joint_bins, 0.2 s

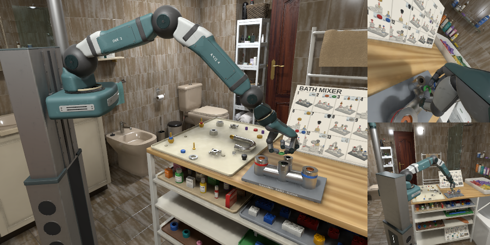R joints 16 65 73 6 0, 741 -176 972, 0 0 -100, 96 -27 0, 6, tips 18 31 107, 18 61 108, 7 44 65. Torso joints 823. Base. Camera 358 -923 1359, 6 95 -31, 100 -8 -4

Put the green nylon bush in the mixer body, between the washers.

133 133 122 129 128 0 128 128 128 128 128 128 128 128 128 128 128 128 128
